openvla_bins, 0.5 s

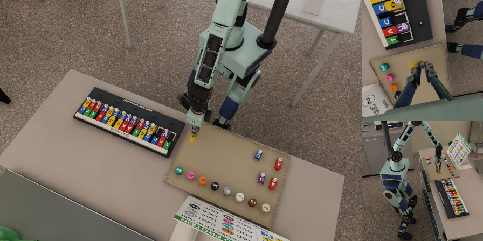R 62 39 1219, -1 48 88, 38 -81 45, 13. Base. Camera 1188, 2 -49 -87

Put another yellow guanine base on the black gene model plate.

39 107 139 128 131 132 14 128 128 128
